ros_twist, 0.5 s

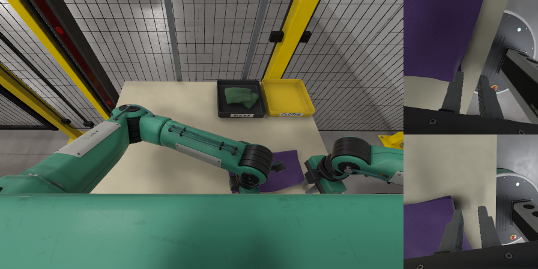R 268 -362 853, -12 1 -99, -99 -10 12, 20. L 249 -129 857, -10 -1 -99, -99 -10 10, 20. Base. Head 0 58. Camera 121 -3 1439, 52 0 -85, 0 -100 0

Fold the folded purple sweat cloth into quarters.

right_twist: {linear: {x: 0.000, y: 0.000, z: 0.009}, angular: {x: 0.01, y: 0.02, z: 0.00}}
right_gripper: {position: 0.020}
left_twist: {linear: {x: -0.001, y: 0.000, z: 0.009}, angular: {x: 0.00, y: 0.00, z: 0.00}}
left_gripper: {position: 0.020}
cmd_vel: {linear: {x: 0.000, y: 0.000}, angular: {z: 0.000}}
head: {pan: 0.00, tilt: 0.00}
